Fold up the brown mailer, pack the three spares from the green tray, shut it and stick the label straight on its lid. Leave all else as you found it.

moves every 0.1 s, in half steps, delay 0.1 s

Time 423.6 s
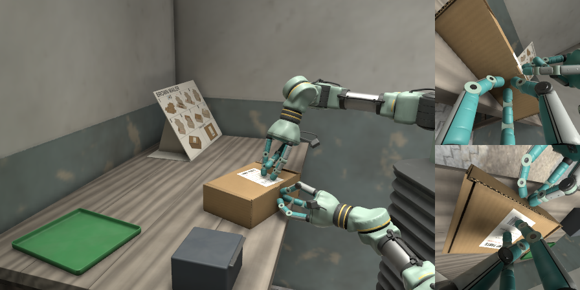C517 R540595490468592477445462426033t500534630i517515656m485508656e591552564 L547607473424500565500400500014t500515646i513493646m487493647e610613367

R506504501i504495500
R508506503i505496500
R511506507i504495500
R513504511i505495501
R515504513 Lm500499500
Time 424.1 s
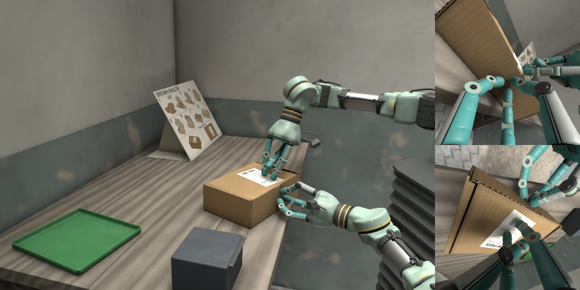C517 R541595490468592477445462426034t500534630i517517656m485508656e592552565 L547607473424500565500400500014t500515646i513493646m487493647e610613367

R515504513i503492500
R513504509
Ri501490499 Lt500501501
Ri499489499
Ri498488499
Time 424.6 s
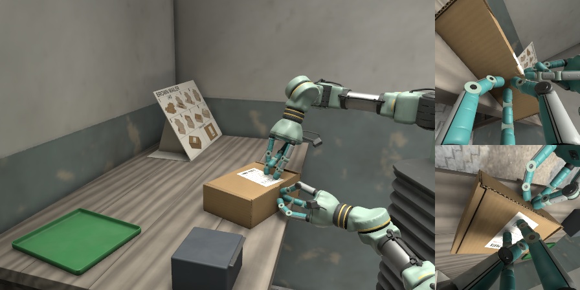C517 R543595492468592477445462426035t500534630i519517657m485508656e594552567 L547607473424500565500400500014t500515647i513493646m487492646e610613367

Ri497488498
Ri496488498 Lm500501500
hold
R502494502i494487497
R501486508i493487497
R489480535i493488497
R475478562i496493498 Lt500501500
R465482585i500506501
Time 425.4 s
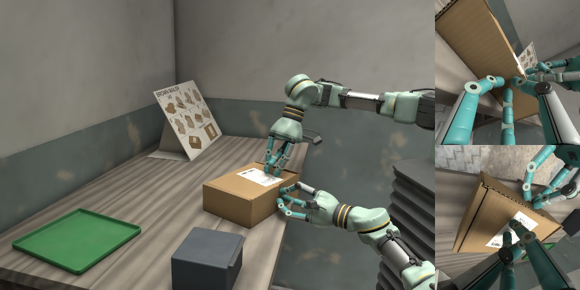C517 R542594494469592478444463426026t500534630i512503654m485508656e594551568 L547607473424500565500400500014t500515647i513493646m487493646e610613367

R461488592i502510502
R463498585
R468506571 Lt500499499
R480514546i501502500
R492516521 Lt500499500
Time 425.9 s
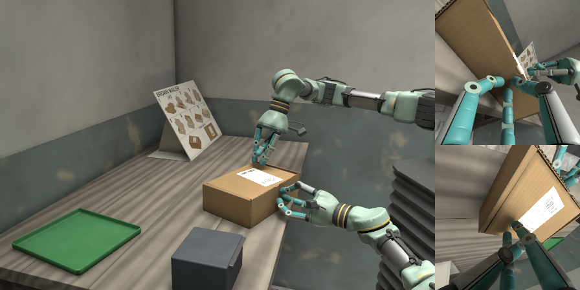C517 R535592511469592478444463426029t500534630i512511655m485508656e601551574 L547607473424500565500400500015t500516647i513493646m487493646e610613367

R500512506
hold
hold
R502502498
hold
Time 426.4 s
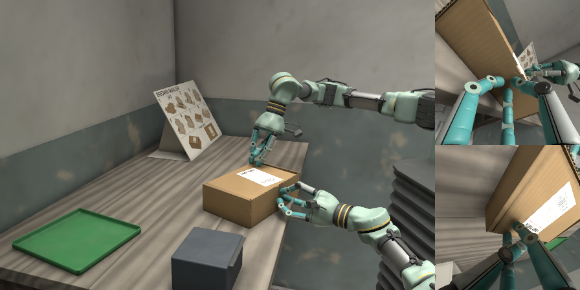C517 R534594514468592478445463426030t500534630i512513655m485508656e602552575 L547607473424500565500400500014t500515647i513493646m487493646e610613367

hold
R498502494i502499501
R493502491
R491502487
R489504485i503501501
R489504483i503502501
R489504483i506504501
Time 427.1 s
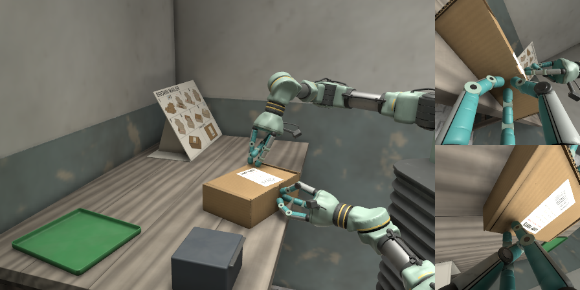C517 R532594513468592477445463426028t500534630i511510655m485508656e601552574 L547607473424500565500400500014t500515647i513493646m487493646e610613367

R491504485i504503501
R491504485
hold
hold
Ri504503500
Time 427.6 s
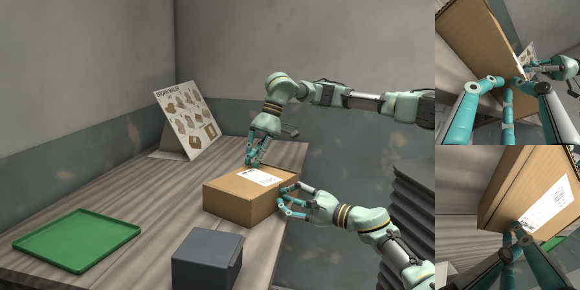C517 R530594511468592477445463426029t500534630i512512656m485508656e598552572 L547607473424500565500400500014t500515647i513493646m487493646e610613367

hold
Ri504503500
R502502496i505503500
R502494496i505503500
R502482496i505504500
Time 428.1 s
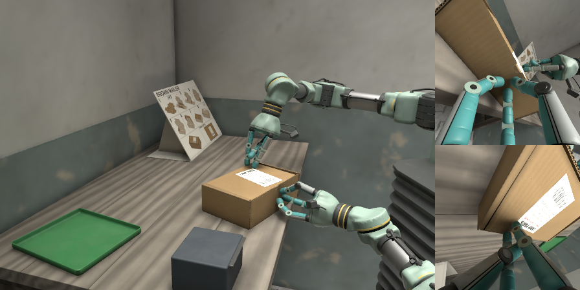C517 R530594510468592477445463426029t500534630i511511655m485508656e598552572 L547607473424500565500400500014t500515647i513493646m487493646e610613367

R485474489504500506500i506504500
R460474475513500515500i505503501
R432482459520500522500i504502501
R415488449524500528500i502501500e442482433
R424498456522500526500i502501500
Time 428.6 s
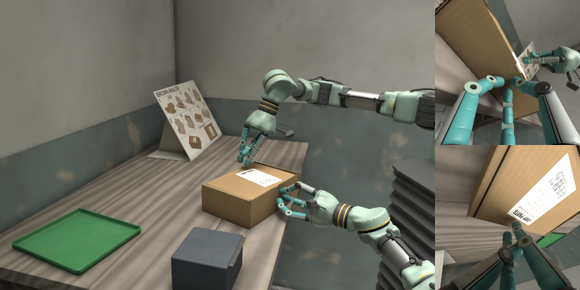C517 R522591507462591484447464423030t500534630i512512656m485508656e594550567 L547607473424500565500400500014t500515647i513493646m487493646e610613367

R453510472i503502500
R483518487i503502501
R498522498
R502518500i504502501
R502516500i502500500
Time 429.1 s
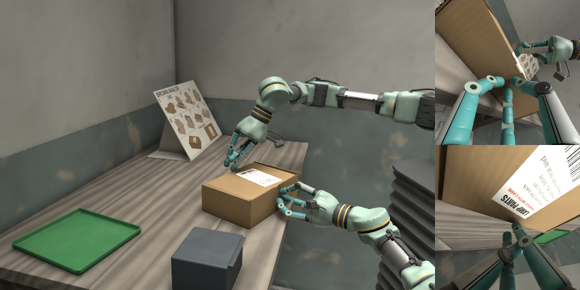C517 R514593502453588491451465420029t500534630i510512655m485508656e588549560 L547607473424500565500400500014t500515647i513493646m487493646e610613367

R502518498i503499500
hold
hold
Ri508499501
Ri510499501
Ri511499501
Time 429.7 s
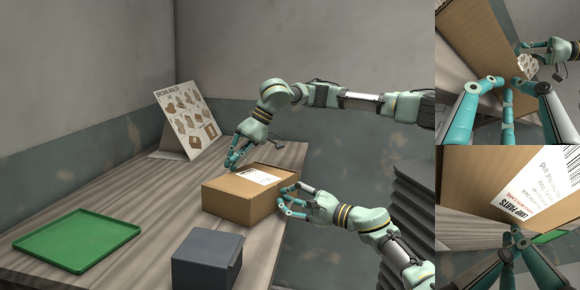C517 R514594502452587490451464420027t500534630i506512654m485508656e588551560 L547607473424500565500400500014t500515647i513493646m487493646e610613367

Ri512499501
R500516500i512499501
R502520500i513499501
R506522498i514499501
R510524495i516499501
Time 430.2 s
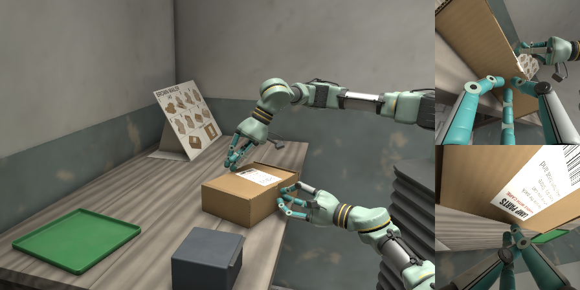C517 R514594502452587490452464420027t500534630i506512654m485508656e588551560 L547607473424500565500400500014t500515647i513493646m487493646e610613367

R511524493i518499501
R511522493i520499501
R513520493
R515516491i523500504
R517514491i522498505
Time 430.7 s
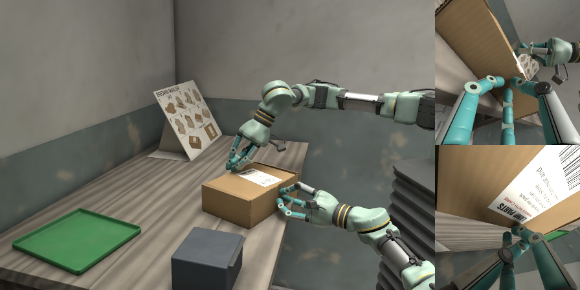C517 R515595501451587490451464420028t500534630i504514649m485508656e588551560 L547607473424500565500400500014t500515647i513493646m487493646e610613367

R517512489i525499507
R517512489i526499508
R517512489i528499508
Ri527498507
Ri529498507 Lt500501500
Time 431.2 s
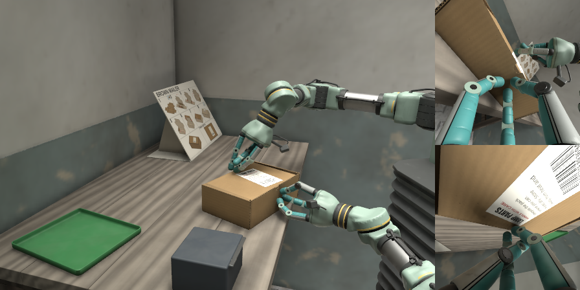C517 R517595499451587491451464421028t500534630i504514651m485508656e588551561 L547607473424500565500400500014t500514647i513493646m487493646e610613367

Ri529497506
Ri529496506
Ri529495506
Ri530495506
R508518495i531495506
R510522495i533495505
R511526493i536496505
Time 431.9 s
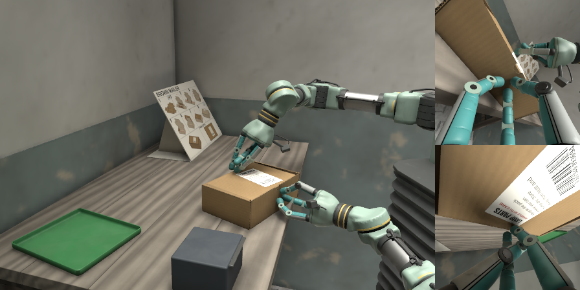C517 R518595499451586491451464421027t500534630i503513652m485508656e588551560 L547607473424500565500400500014t500515647i513493646m487493646e610613367

R513528491i537495504
R515530489i540496504
R517530489
R519528488i544497505
R521528488i545497505
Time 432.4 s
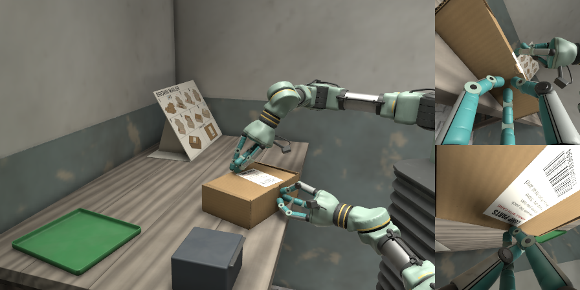C517 R518595498450586490452463421026t500534630i501512652m485508656e588552560 L547607473424500565500400500014t500515647i513493646m487493646e610613367

R519528488i547497505
Ri549497504
Ri550497504
Ri551497504
Ri554497503
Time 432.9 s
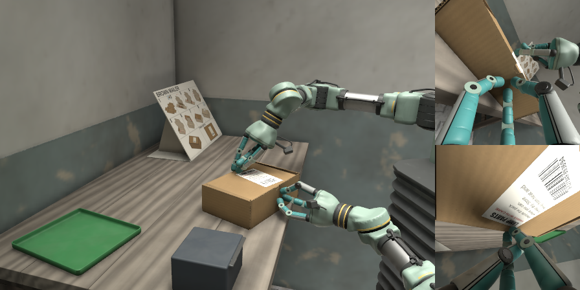C517 R519595497449586491451463421026t500534630i500512652m485508656e588552560 L547607473424500565500400500014t500515646i513493646m487493646e610613367

Ri555497503
R515528491i556498502
R517528489i558498502 Lt500499500
R519528486i559498502
R521528486i561498501
R523528486i562498501 Lt500501501
R521528486i563498501 Lm500499500
Ri564497501
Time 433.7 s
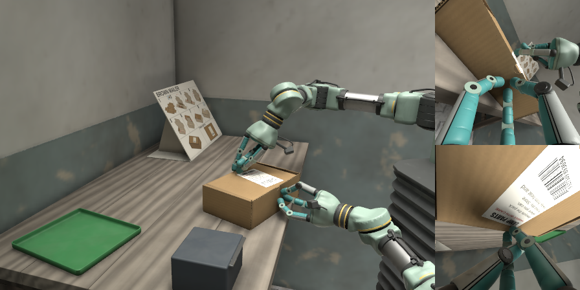C517 R520595497449586491451463421026t500534630i501512652m485508656e588552560 L548607472424500565500400500013t500514646i513493646m487493646e611613367

Ri565497501 Lt500502501
Ri566497501
R519526488
Ri567497501 Li500500501
R513520493 Lt500503502
R502512502
R493500511 Li500499501
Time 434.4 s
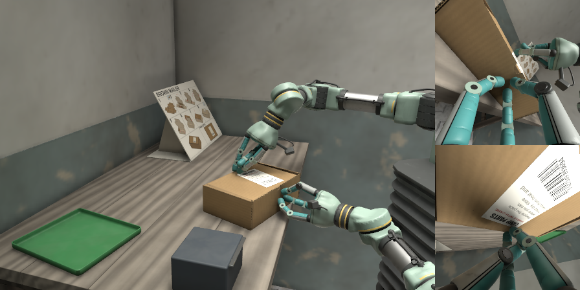C517 R520595497449586491451463421027t500534629i501512652m485508656e588552560 L548607472424500565500400500013t500514646i513493646m487492646e611613366

R489490513i566497499
R495474512i562495497 Lt500503501
R511452511i556497495
R539434513499496492500i552498494 L492496505
R563426529497500492500i528501492 L489492509t500503501i500499500
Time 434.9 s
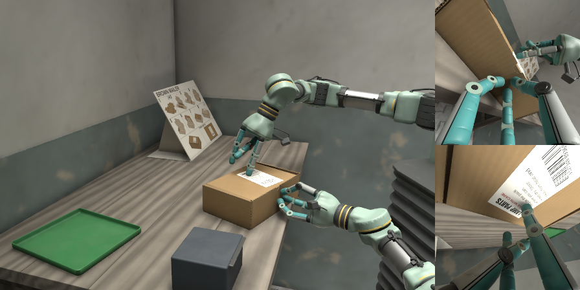C517 R518590500452587491451465420056t500534630i556506654m485508656e588549560 L547608472424500565500400500014t500516647i513493647m487492646e611613367

R591422535493500491500i474504504e546458548 L485490513
R610428539491500489500i461503505e557466557 L480490520t500501500
R618432540491500487500i458502505e563468559 L476492522
R618434540491500487500i475501500 L472494524
R618434538489500487500i482501498 L470494525t500499500
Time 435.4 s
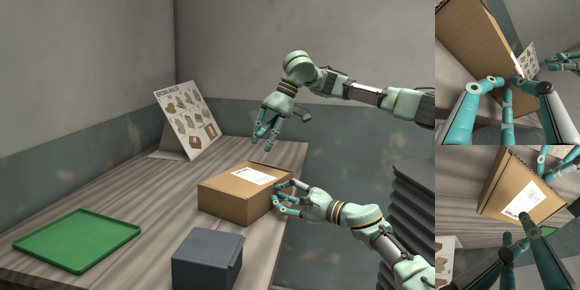C517 R537575508458590487448464422040t500534630i530513658m485508656e598541570 L543606476424500565500400500015t500517647i513492647m487492646e608612370

R618432538489500487500i486500498 L468494525i501500500
R618432538489500487500 L472494524t500498500
R620432540491498485500i495499499 L478496520
R599444532491498489500 L493494507
R564464519 L513490487i500501500
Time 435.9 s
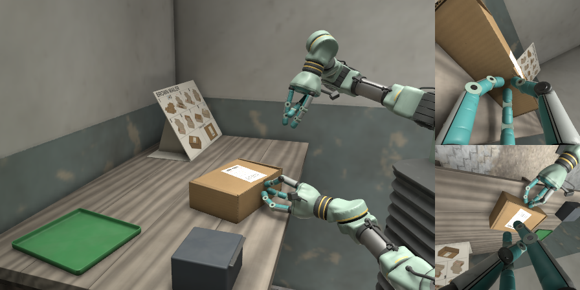C517 R561562516466592480445463425030t500534630i513513656m485508656e612537581 L537606481424500565500400500014t500515647i513492647m487492646e604610376

R529484506498500496500 L529478461500500498500
L530464431496500494500
L522452408493500491500
R502496498 L517444394491500489500
L515442390489500489500
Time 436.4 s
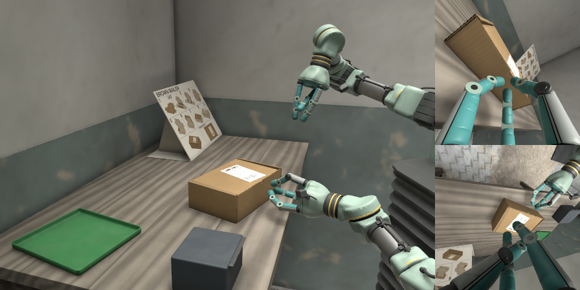C517 R566559517468592478445463425030t500534630i513512655m485508656e617537583 L541601470424504564497400503014t500515647i513493647m487492646e604606367

L517442388489500489500
L514450406491500489500
L509468441
hold
hold
